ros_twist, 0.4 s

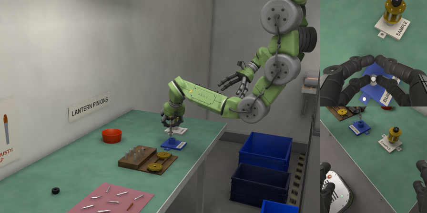R 321 -317 1017, 52 52 -68, 76 -64 8, 126, tips 18 -74 147, 18 74 147, -18 74 147, -18 -74 147. L 524 -4 914, 33 -55 -77, -86 -52 0, 0, tips 18 9 145, 18 -7 145, -18 -11 147, -18 11 147. Base. Camera 4 1413 1407, 36 -89 -27, -92 -38 2

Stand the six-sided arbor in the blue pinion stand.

right_twist: {linear: {x: 0.000, y: 0.000, z: 0.000}, angular: {x: 0.00, y: 0.00, z: 0.00}}
right_gripper: {position: 0.126}
right_thumb: {thumb_x: 0.000, thumb_y: 0.000, thumb_z: 0.000}
right_index: {index_x: 0.000, index_y: 0.000, index_z: 0.000}
right_middle: {middle_x: 0.000, middle_y: 0.000, middle_z: 0.000}
right_ring: {ring_x: 0.000, ring_y: 0.000, ring_z: 0.000}
left_twist: {linear: {x: -0.009, y: -0.020, z: -0.014}, angular: {x: 0.01, y: -0.01, z: -0.05}}
left_gripper: {position: 0.000}
left_thumb: {thumb_x: 0.000, thumb_y: -0.004, thumb_z: -0.002}
left_index: {index_x: 0.000, index_y: 0.007, index_z: -0.004}
left_middle: {middle_x: 0.000, middle_y: 0.007, middle_z: -0.004}
left_ring: {ring_x: 0.000, ring_y: -0.007, ring_z: -0.004}
cmd_vel: {linear: {x: 0.000, y: 0.000}, angular: {z: 0.000}}
